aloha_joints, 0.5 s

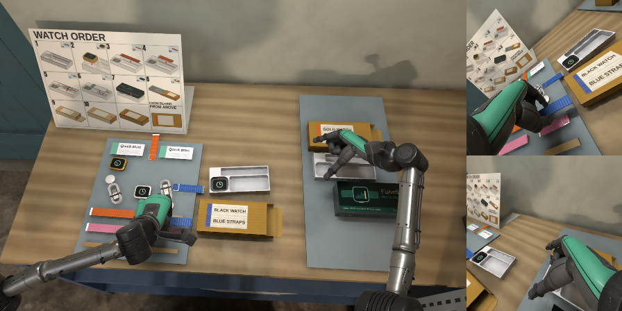R joints 55 43 -23 51 93 -74 -14, 614 -349 112, -14 63 -77, 98 20 -1, 66, tips 15 -8 124, 15 101 125, 7 43 75, -10 40 66, -22 39 60. L joints 47 33 -63 123 17 -95 69, 439 45 65, 2 0 -100, -100 -3 -2, 9, tips 15 -28 124, 16 -60 126, 7 -44 65, -9 -41 58, -21 -40 52. Torso joints 266. Base. Camera 186 -154 907, 47 4 -88, 6 -100 -2
[0.823, 0.577, -1.095, 2.141, 0.299, -1.650, 1.199, 0.09, 0.015, -0.028, 0.124, 0.016, -0.060, 0.126, 0.007, -0.044, 0.065, -0.009, -0.041, 0.058, -0.021, -0.040, 0.052, 0.952, 0.755, -0.401, 0.893, 1.621, -1.290, -0.249, 0.68, 0.015, -0.008, 0.124, 0.015, 0.101, 0.125, 0.007, 0.043, 0.075, -0.010, 0.040, 0.066, -0.022, 0.039, 0.060, 0.266, 0.000, 0.000, 0.000]

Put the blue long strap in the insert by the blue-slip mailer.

[0.994, 0.192, -1.126, 1.611, 0.274, -1.567, 1.146, 0.00, 0.016, -0.040, 0.121, 0.018, -0.049, 0.122, 0.007, -0.045, 0.063, -0.010, -0.042, 0.057, -0.022, -0.042, 0.051, 0.952, 0.753, -0.401, 0.888, 1.622, -1.290, -0.253, 0.68, 0.015, -0.008, 0.124, 0.015, 0.101, 0.125, 0.007, 0.043, 0.075, -0.010, 0.040, 0.067, -0.021, 0.039, 0.059, 0.268, 0.000, 0.000, 0.000]
